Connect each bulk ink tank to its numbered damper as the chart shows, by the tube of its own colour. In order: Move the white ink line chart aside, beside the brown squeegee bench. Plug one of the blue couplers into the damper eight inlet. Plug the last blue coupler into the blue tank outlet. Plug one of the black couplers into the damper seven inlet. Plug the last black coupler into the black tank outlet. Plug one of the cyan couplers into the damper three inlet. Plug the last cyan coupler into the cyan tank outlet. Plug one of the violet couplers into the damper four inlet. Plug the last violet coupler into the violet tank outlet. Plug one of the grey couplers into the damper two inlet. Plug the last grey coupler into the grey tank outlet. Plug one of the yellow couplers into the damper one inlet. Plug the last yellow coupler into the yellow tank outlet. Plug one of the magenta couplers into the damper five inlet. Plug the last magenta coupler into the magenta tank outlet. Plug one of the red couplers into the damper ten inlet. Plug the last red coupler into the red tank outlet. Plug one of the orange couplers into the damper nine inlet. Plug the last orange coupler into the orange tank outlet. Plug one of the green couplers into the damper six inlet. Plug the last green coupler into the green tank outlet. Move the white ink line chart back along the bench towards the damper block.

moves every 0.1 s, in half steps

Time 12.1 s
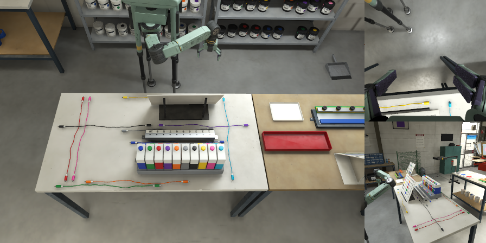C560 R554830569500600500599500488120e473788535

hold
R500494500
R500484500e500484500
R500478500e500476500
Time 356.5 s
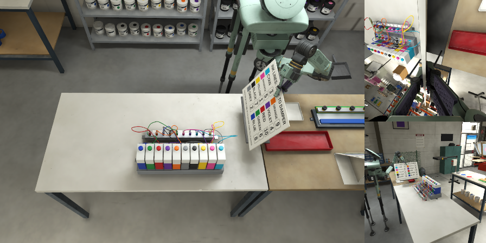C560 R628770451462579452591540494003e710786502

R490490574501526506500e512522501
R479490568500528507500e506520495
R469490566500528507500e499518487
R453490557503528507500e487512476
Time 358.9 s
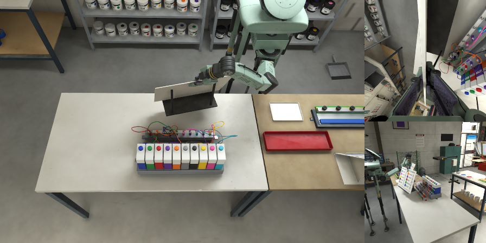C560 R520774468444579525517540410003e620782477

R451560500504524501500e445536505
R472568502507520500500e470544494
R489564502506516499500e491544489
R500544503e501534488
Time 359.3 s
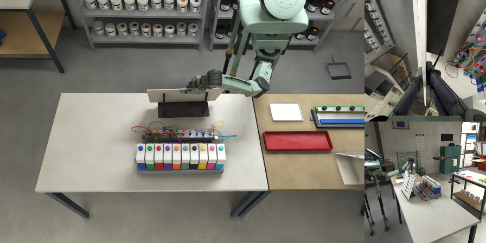C560 R511790468448579533502540408003e614792475

R504526501507504497500e503520495
R503506502e500508500
Re498504499
hold
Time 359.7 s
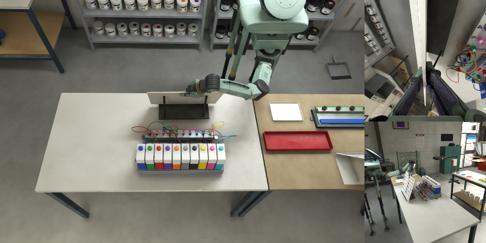C560 R511795468450579534501540408003e614794474

R506488502507500500500
hold
R504490501509500501500
hold
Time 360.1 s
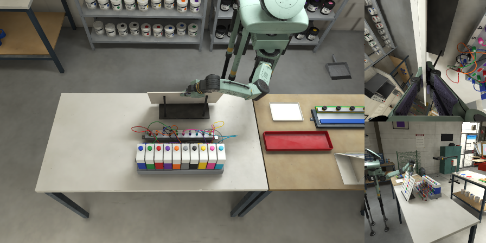C560 R511795468450579535501541409003e614794474

hold
R504492501507500500500
R504496501
R503500502
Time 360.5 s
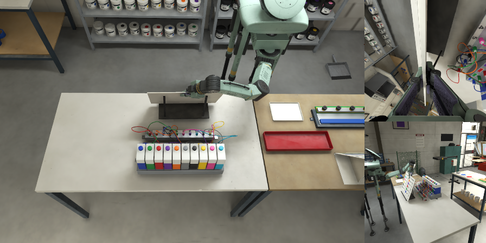C560 R511796468450578536501542409003e614795474

R503504502
R504506501
R504506501507500497500
R504502501
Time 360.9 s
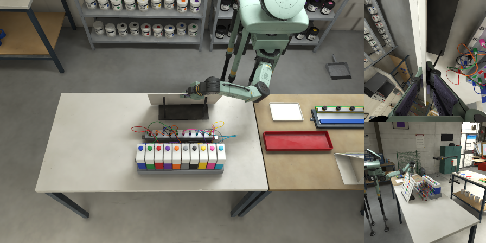C560 R511799468450579536501542409003e615797473

R503498502
hold
hold
R503490500506500499500
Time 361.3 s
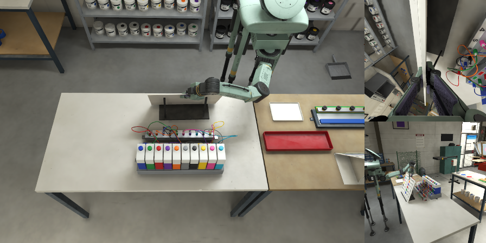C560 R511799468450579536501543410003e615798473

hold
hold
hold
R500498503500500500518
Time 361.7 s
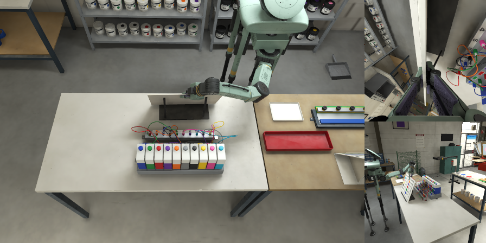C560 R511799468450579536501543410004e614798473

hold
R502500501
R502502501
hold
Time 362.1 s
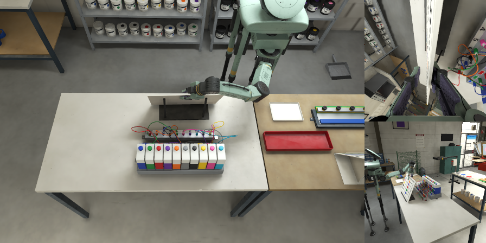C560 R511798468450578536501543410024e614797473

hold
hold
hold
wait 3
R500494497
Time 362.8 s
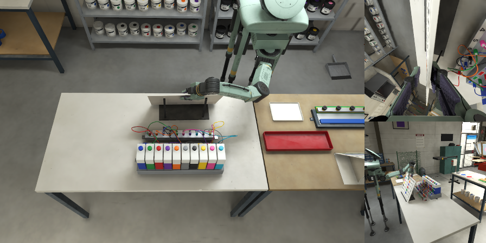C560 R511799468450579537501543410024e614798473

R500486493499500502500
R500468486
R500450478
R498440474
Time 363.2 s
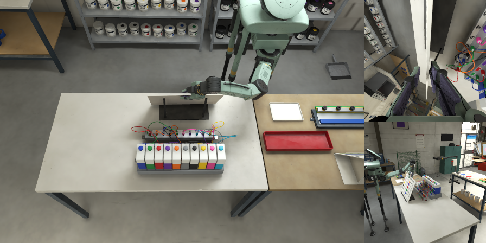C560 R512792465450578536501543410024e611793476

R499442473
R499452477
R500468486
R500484493
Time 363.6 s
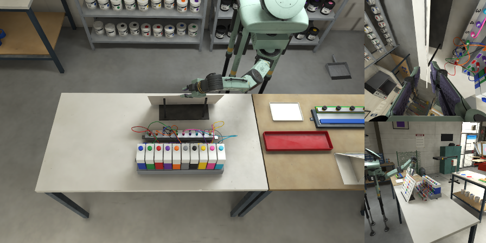C560 R512782460450578537501543410024e603783484

R500494497
hold
hold
hold
hold
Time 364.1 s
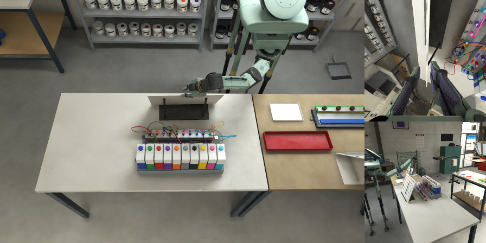C560 R512781460450578536501542409024e602782485

R524482514500500500536
R551464531e569502460
R572450540
R574444547
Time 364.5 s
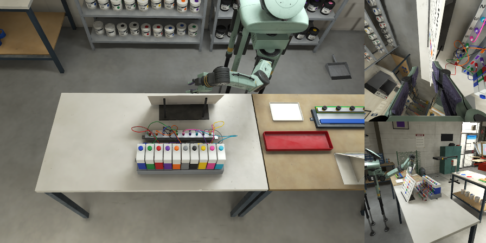C560 R521775465449578536501542409036e613782479

R568446550
R558454546
R535472527
hold
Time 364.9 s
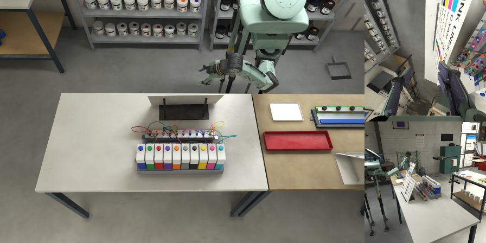C560 R532765474449578535501542409060e623781477

hold
hold
R502500501
hold
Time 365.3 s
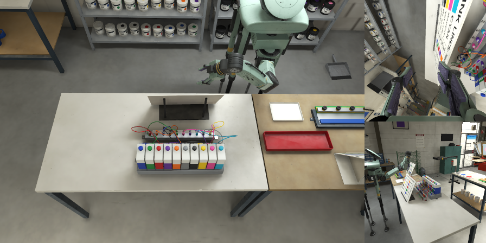C560 R532765474449578536501542409060e623781477

hold
hold
hold
hold
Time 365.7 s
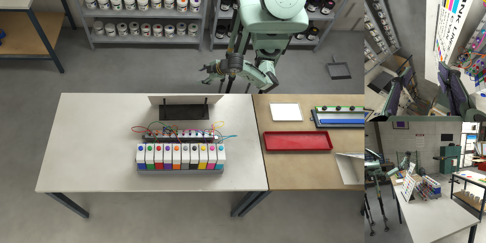C560 R532765474450578536501542409060e623781477

hold
hold
hold
hold
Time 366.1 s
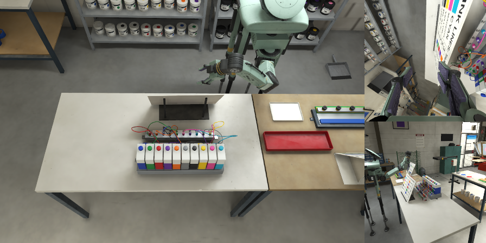C560 R532765474450578536501542409060e623781477

done
